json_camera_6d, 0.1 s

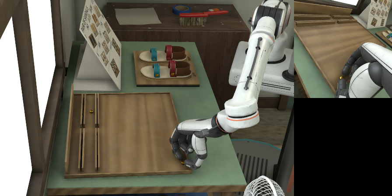R 116 205 1382, -19 88 44, -58 -46 67, 4, tips 25 48 154, 26 85 157, 9 62 105, -14 57 94, -30 56 84. Base. Camera 923, 4 -84 -54
{"arm": {"position": [0.116, 0.205, 1.382], "rotation": [-0.792, 0.124, -0.598, -0.580, -0.461, 0.672], "gripper": 0.004, "thumb": [0.025, 0.048, 0.154], "index": [0.026, 0.085, 0.157], "middle": [0.009, 0.062, 0.105], "ring": [-0.014, 0.057, 0.094], "little": [-0.030, 0.056, 0.084]}, "base": [0.000, 0.000, 0.000]}

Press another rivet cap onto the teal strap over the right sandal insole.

{"arm": {"position": [0.116, 0.206, 1.383], "rotation": [-0.791, 0.124, -0.599, -0.581, -0.461, 0.671], "gripper": 0.003, "thumb": [0.025, 0.049, 0.155], "index": [0.026, 0.084, 0.157], "middle": [0.009, 0.062, 0.105], "ring": [-0.014, 0.057, 0.094], "little": [-0.030, 0.056, 0.083]}, "base": [0.000, 0.000, 0.000]}
